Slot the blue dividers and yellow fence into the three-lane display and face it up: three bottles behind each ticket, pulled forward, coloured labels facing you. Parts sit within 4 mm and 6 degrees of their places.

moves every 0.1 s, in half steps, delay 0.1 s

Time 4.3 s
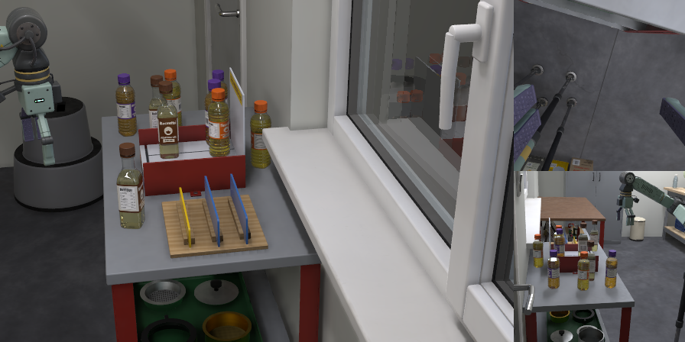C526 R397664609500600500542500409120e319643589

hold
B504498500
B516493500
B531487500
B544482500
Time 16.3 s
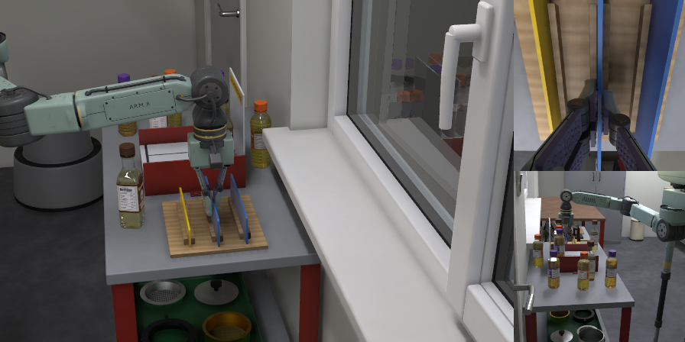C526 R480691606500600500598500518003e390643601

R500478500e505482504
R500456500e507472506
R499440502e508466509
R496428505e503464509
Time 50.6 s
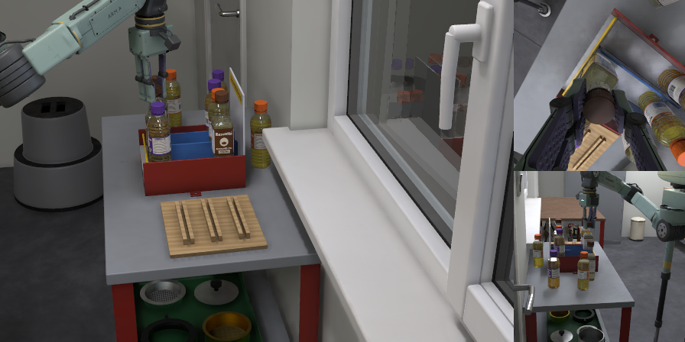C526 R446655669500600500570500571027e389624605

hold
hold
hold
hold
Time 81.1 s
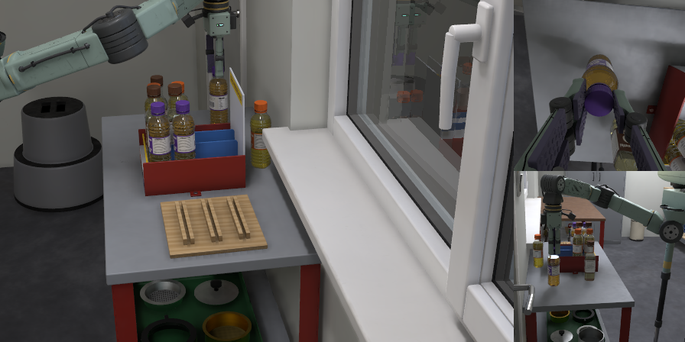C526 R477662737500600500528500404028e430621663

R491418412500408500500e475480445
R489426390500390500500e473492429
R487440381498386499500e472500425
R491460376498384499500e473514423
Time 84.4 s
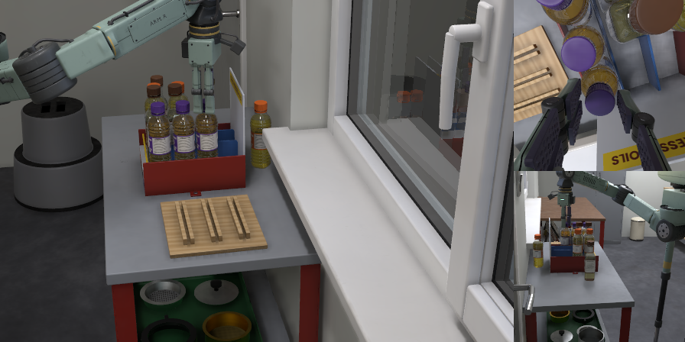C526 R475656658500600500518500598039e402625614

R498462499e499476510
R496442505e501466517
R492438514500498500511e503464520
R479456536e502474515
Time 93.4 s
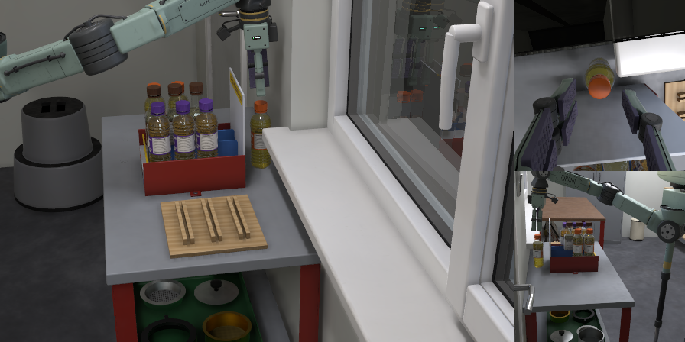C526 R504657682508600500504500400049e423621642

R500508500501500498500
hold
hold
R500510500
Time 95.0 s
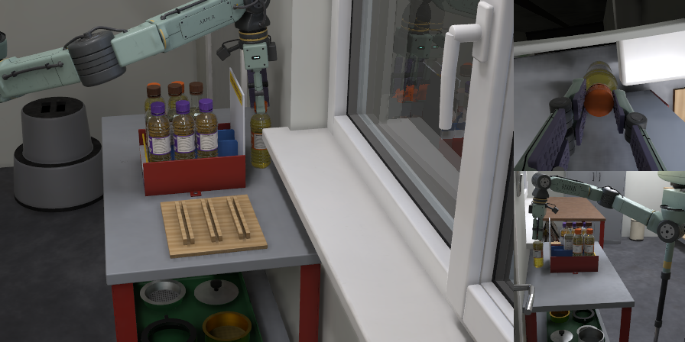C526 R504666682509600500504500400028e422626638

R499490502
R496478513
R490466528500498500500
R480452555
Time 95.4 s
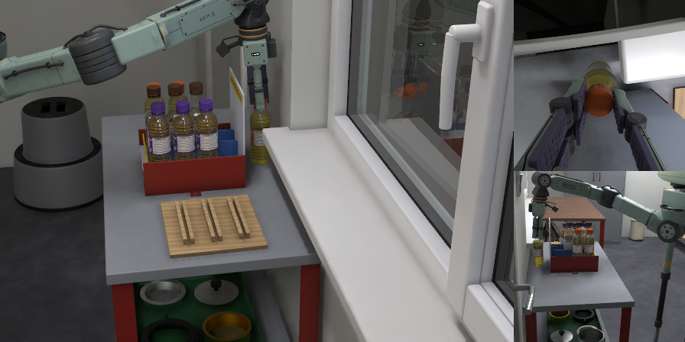C526 R503664684509600500504500400028e422625638

R473446578500498500500e506470537
R464442600500496500500e509464548
R459442605500494500500e508466552
R451442594500492500500e500466542
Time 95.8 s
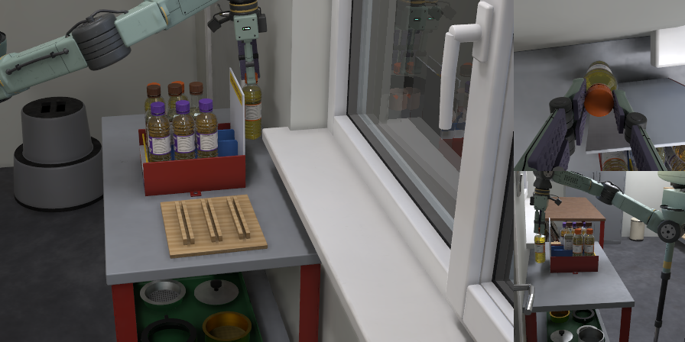C526 R497653700509600500507500400028e424619645

R443446567500492500500e492470521
R433456530502492501500e481474486
R428466497502494501500e472480460
R428478460501494502500e463488435
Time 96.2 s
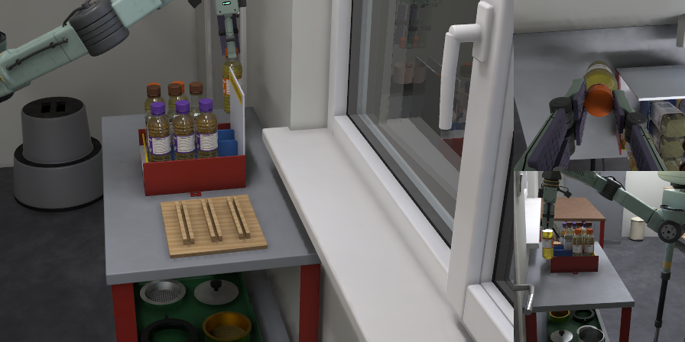C526 R485643712509600501512500401028e422613650

R435488431499494502500e454496422
R451496411499496502500e451504417
R464498408499496502500e455510426
R478500427e466510446
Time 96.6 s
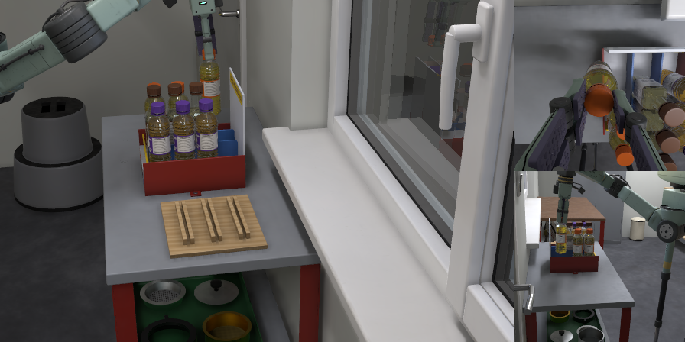C526 R473641698510600501516500401028e414612635

R489500453e478508469
R496500478499500502500e489502486
R498500491
hold
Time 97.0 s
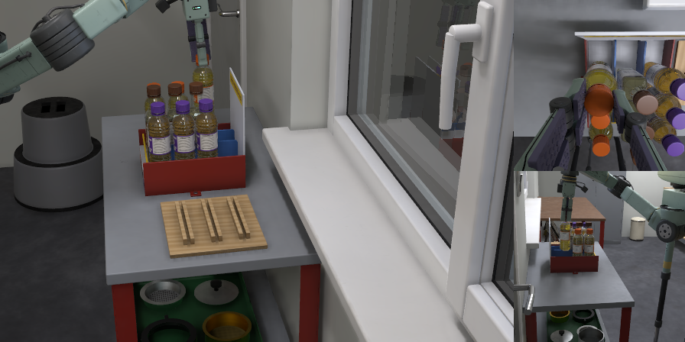C526 R471641690509600501517500401028e409613627

hold
hold
R500512500
R498526499
R496546499
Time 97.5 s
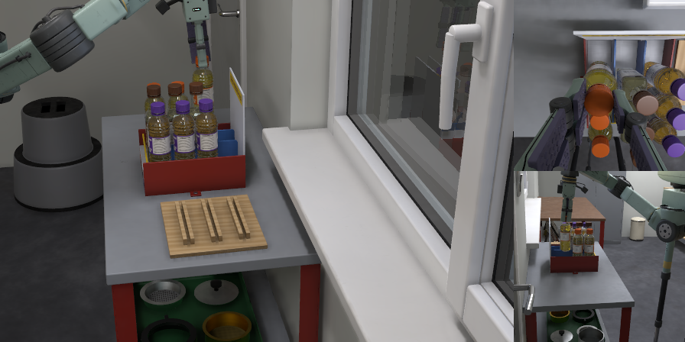C526 R471643690509600501517500401028e409613627

R496556499
R494554500e497524482
R494542498e494514486
R494524498
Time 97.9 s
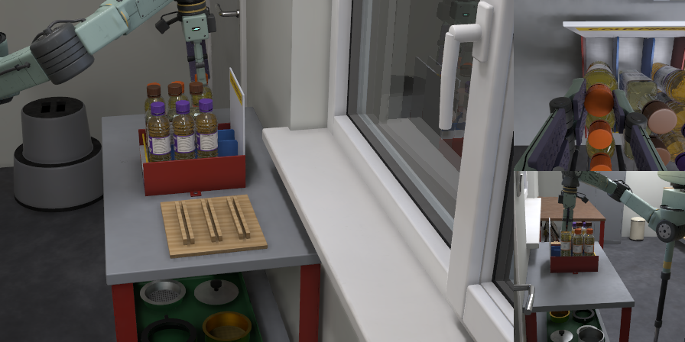C526 R470653690509600501517500401028e409619623

R498514499
R500506500
R500504500500500500511
hold
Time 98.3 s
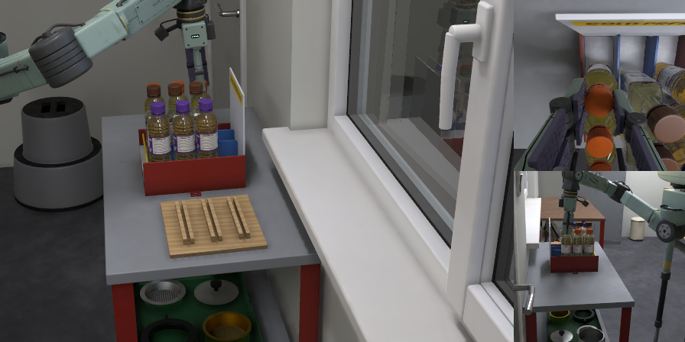C526 R469656689509600501517500401028e408620622

hold
hold
hold
hold
R496482499
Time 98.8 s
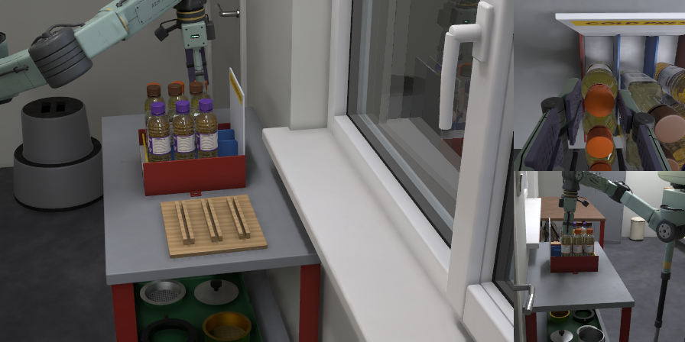C526 R469656689509600501517500401039e408620622

R490460499
R472426496
R450404492499502502525e470452502
R417408486500500506500e460460488
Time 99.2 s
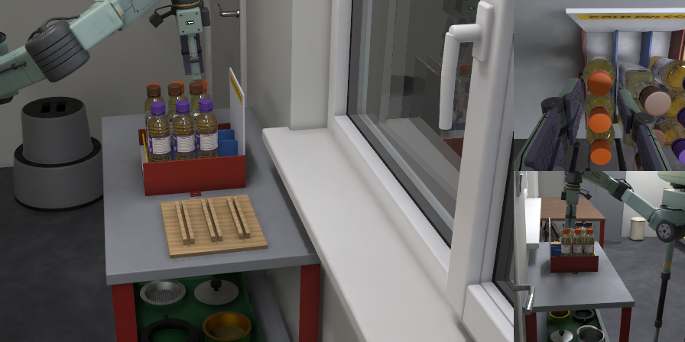C526 R465646689509600501517500401039e407617623

R391430480500500508500e464488475
R376460476497500510500e459506461
R368484476497500510500e461520455
R373498477497500510500
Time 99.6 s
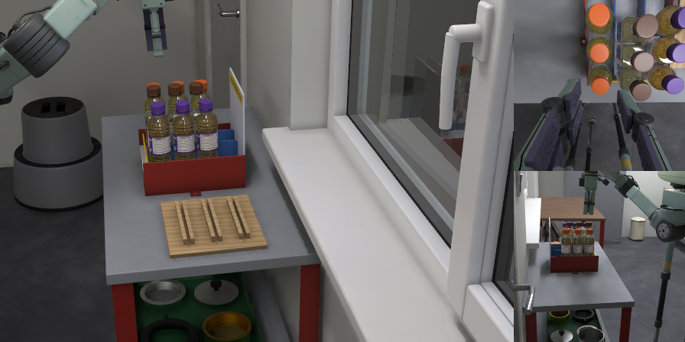C526 R443633685504600500517500401041e399613618

R392502479500500508500
R423502486
R450502492
R476500495
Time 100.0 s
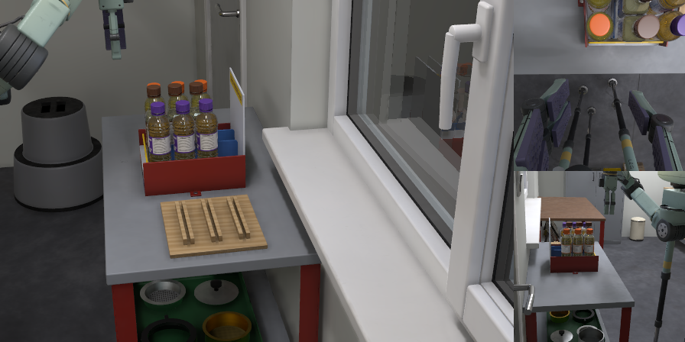C526 R423633681502600500517500401064e390616610

hold
hold
hold
R503512497500500500466e479490494
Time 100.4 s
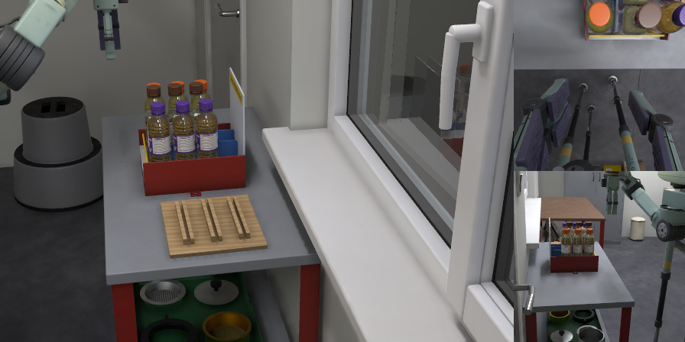C526 R421633681501600500517500401064e389616609

R505528491501500496500e469496487
R508552479500500492500e462516472
R513574470501500488500e451530463
R516590465502500486500e438536457
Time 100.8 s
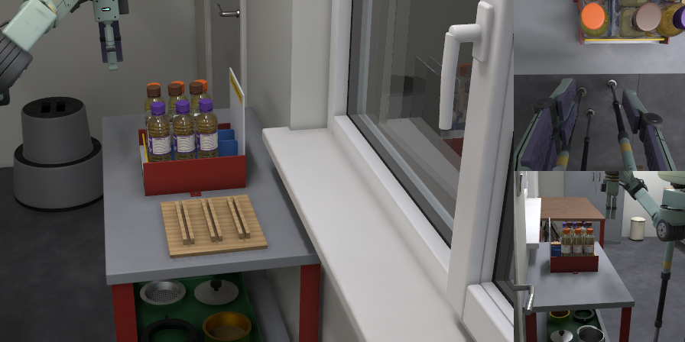C526 R423641678504600500517500401046e384617606

R516598461503500484500e436550456
R514600460503498482500e426546460
R514600460503498482500e426552461
R512598460503500482500e435566466
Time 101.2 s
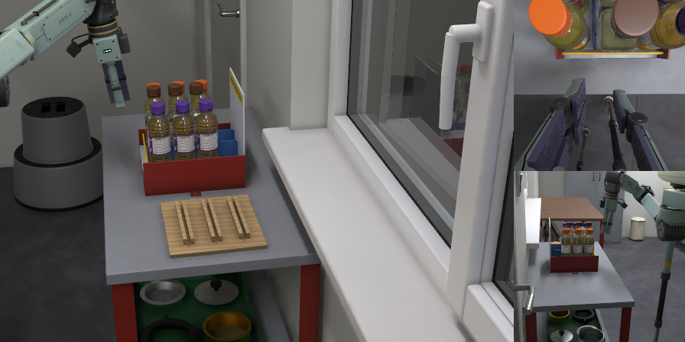C526 R426661670515599502517500401030e371625597

R514600460503500484500e444580469
R519594464503500484500e454580478
R521582471502498486500e461570484
R519562478501500488500
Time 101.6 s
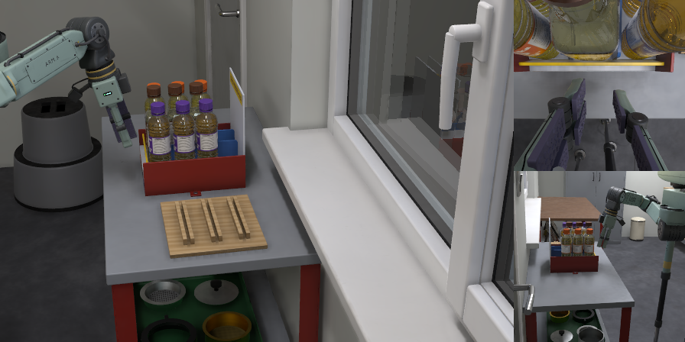C526 R429681663526596505517500402030e359640592

R515540486
R509518492501500496500
hold
hold
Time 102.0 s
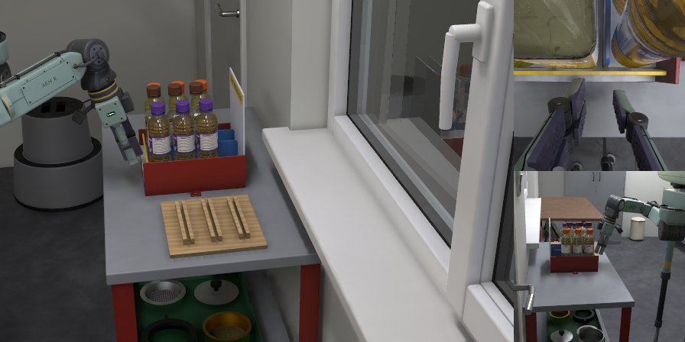C526 R432688660530595506518500402030e355648590

hold
R504500501
R508500502
R508500502
R508500502
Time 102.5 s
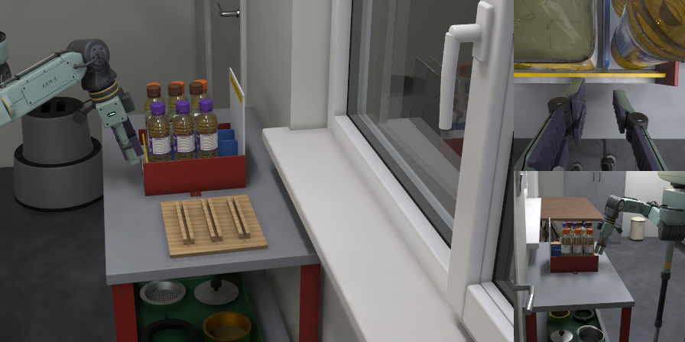C526 R433688660531595506518500402030e355648590

R506500500
R504500499
R504500501
R504500501
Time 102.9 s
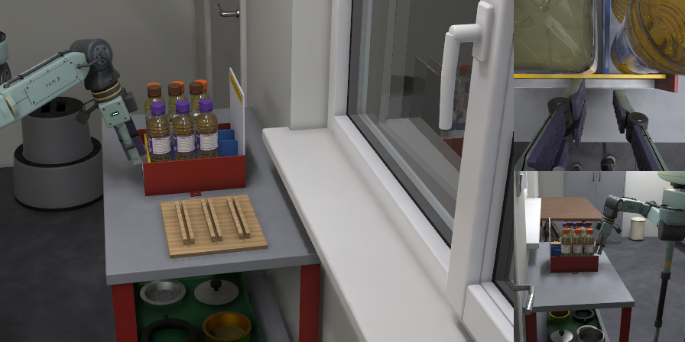C526 R434688660530595506518500402030e357648590

hold
hold
R492490498
R483476493499500502520
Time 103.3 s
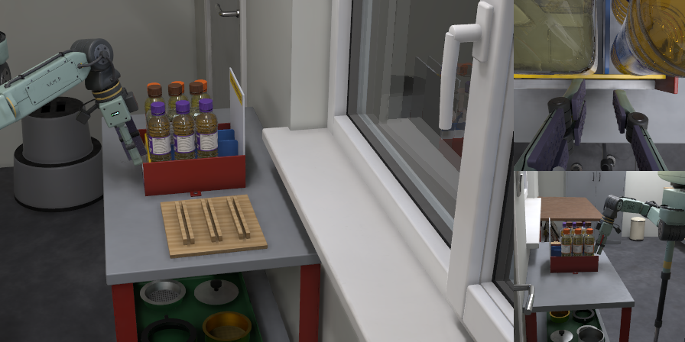C526 R434688660530595506518500402030e357648590

R477444487498500506500
R479414479497500512500e494446505
R489388474497500516500e509424513
R502376471496500520500e526416518
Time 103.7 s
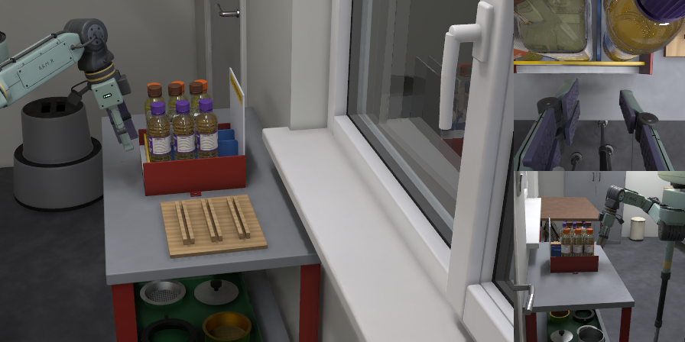C526 R430675657526597504518500402048e355643591

R519378472496500522500e546414526
R536392477495500524500e561418533
R553420489496500522500e573432536
R565446498496500520500e580446540
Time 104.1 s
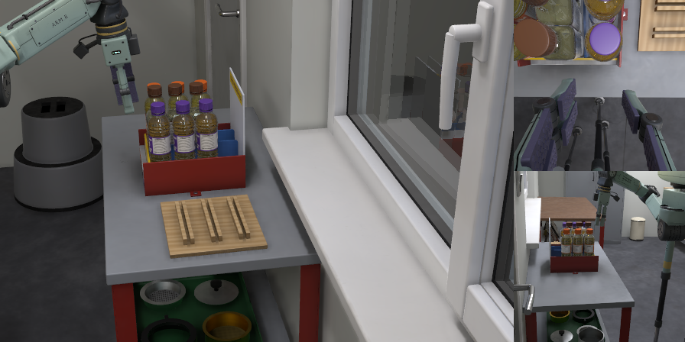C526 R435651652511599502518500402050e362626595

R565474505497500516500e575464537
R555496510497500510500
R539510509496500505500
R521514508
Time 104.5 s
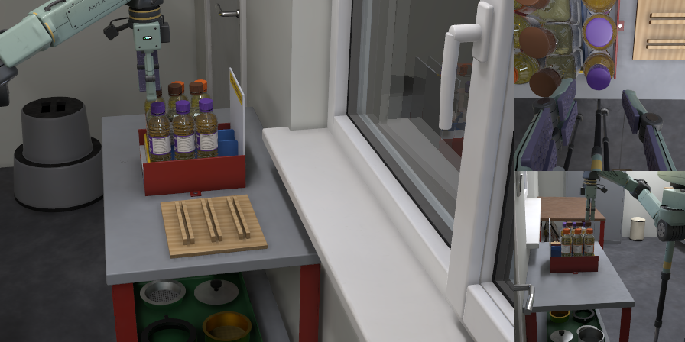C526 R447647653500600501518500402050e377618603

R509510505
hold
hold
hold
R501508498
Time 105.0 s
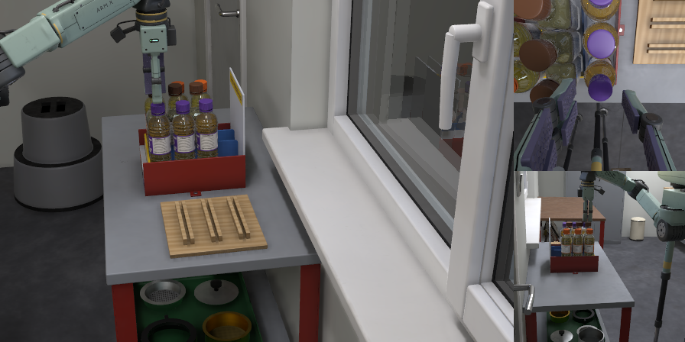C526 R449648654500600500518500402050e380618604

R501518498
R500530500
R500534500500500500489
R500530500
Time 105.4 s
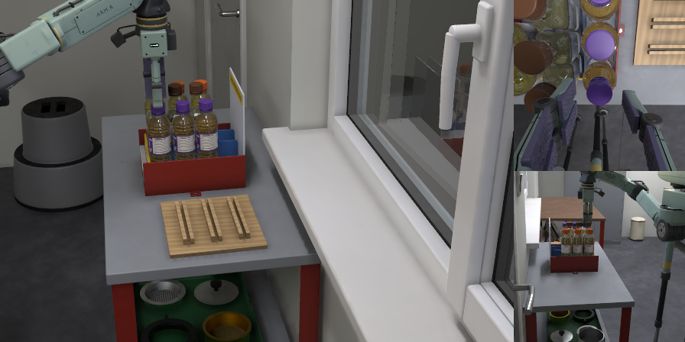C526 R449652654500600500518500402050e380620603

R500520500e497504497
hold
R500502500
hold
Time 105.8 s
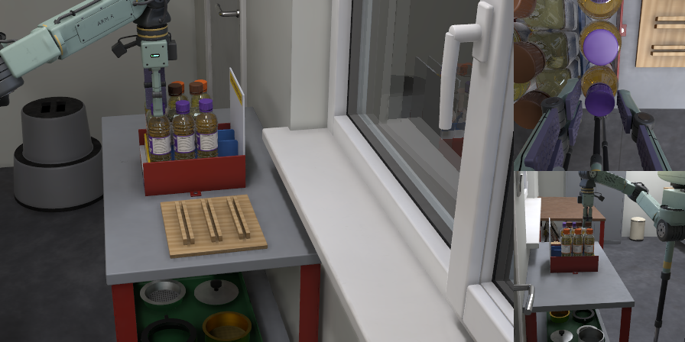C526 R449656654500600500518499402039e380622602

R500500500502500501480
hold
R500500500
hold
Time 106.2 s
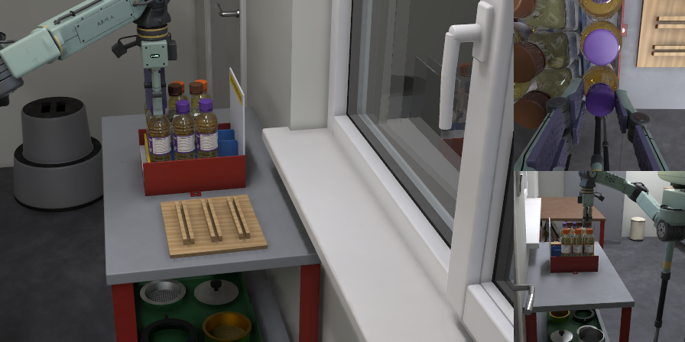C526 R449656654500600500518500402029e380622602

hold
hold
R500490500
R500472500
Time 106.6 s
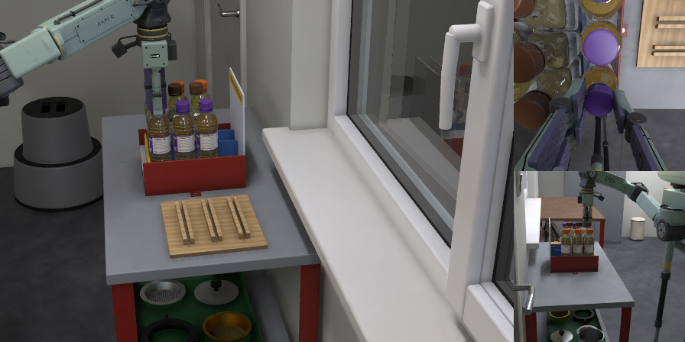C526 R449656654500600500518500402028e380622602

R502448501
R504424499
R508428500
R513454500
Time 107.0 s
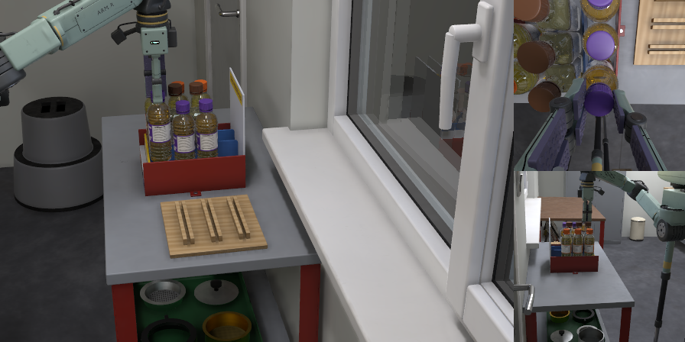C526 R449647654500600501518501402028e381619604

R511482499
hold
R501498498
hold
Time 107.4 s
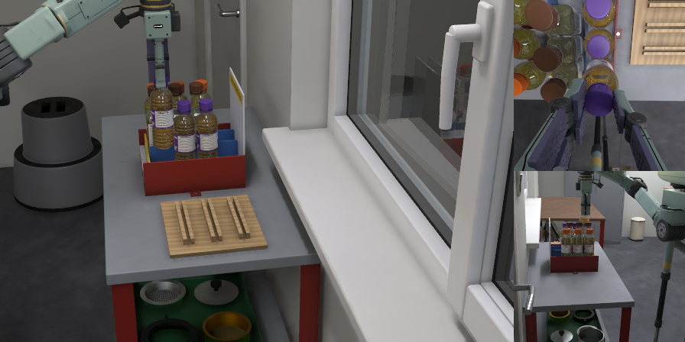C526 R451641654500600500518500402028e383616606

hold
R500500500
R500512500
R500526500
R498544499
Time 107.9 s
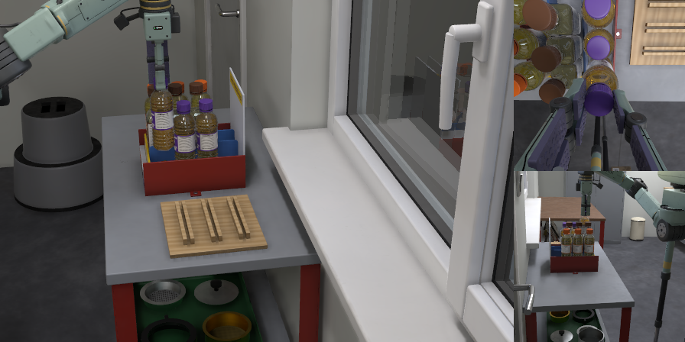C526 R451643654500600500518500402028e383616606

R496556499500498500500
R494554500
R494544500
R494526498e490506493
